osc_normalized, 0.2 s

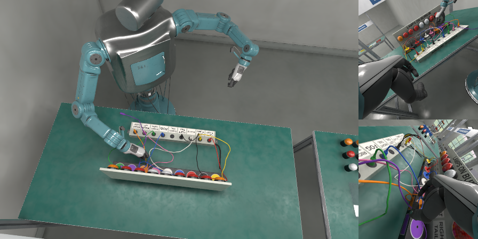R 498 -257 90, 6 -6 -100, 71 70 0, 10, tips 18 29 106, 18 65 108, 6 43 74. L 371 401 189, -17 -20 -97, -77 64 0, 10, tips 18 -29 106, 18 -65 107, 6 -44 74. Base. Camera 867 -257 1293, -35 23 -91, 49 87 3

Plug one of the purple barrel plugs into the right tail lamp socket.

[0.003, -0.001, -0.011, 0.000, 0.000, 0.000, 0.81, 0.000, 0.007, 0.000, 0.000, 0.000, 0.000, 0.000, 0.000, 0.000, 0.000, 0.000, 0.000, 0.000, 0.000, 0.000, 0.79, 0.000, 0.000, 0.000, 0.000, 0.000, 0.000, 0.000, 0.000, 0.000, 0.000, 0.000, 0.000]
